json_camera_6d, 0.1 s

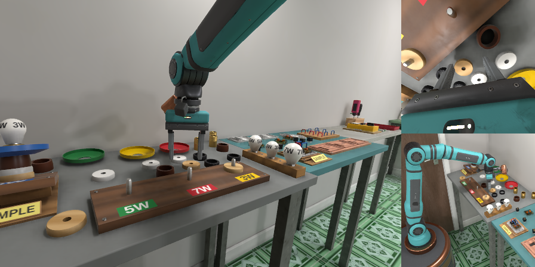R -41 58 554, -5 98 21, -99 -2 -13, 67. Camera 978, 5 -98 -21
{"arm": {"position": [-0.041, 0.058, 0.554], "rotation": [0.126, 0.215, -0.968, -0.991, -0.023, -0.134], "gripper": 0.067}}

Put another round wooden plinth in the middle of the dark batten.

{"arm": {"position": [-0.041, 0.059, 0.554], "rotation": [0.140, 0.215, -0.967, -0.989, -0.020, -0.148], "gripper": 0.067}}
